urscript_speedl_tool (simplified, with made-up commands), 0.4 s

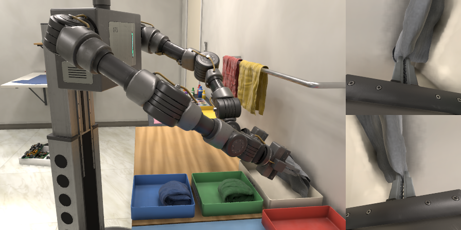R 410 444 879, 86 47 18, 47 -88 7, 4. L 393 445 1022, 88 48 2, -47 88 -6, 3. Base. Camera 537, 0 28 96, 100 -1 0

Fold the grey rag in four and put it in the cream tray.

right: speedl(in_tool([0.003, -0.038, -0.034, 0.17, 0.00, 0.02]), a=5)
right: rq_move(255)
left: speedl(in_tool([0.001, 0.037, -0.032, -0.17, 0.00, -0.01]), a=5)
left: rq_move(255)
set_base([0.000, 0.000, 0.000])
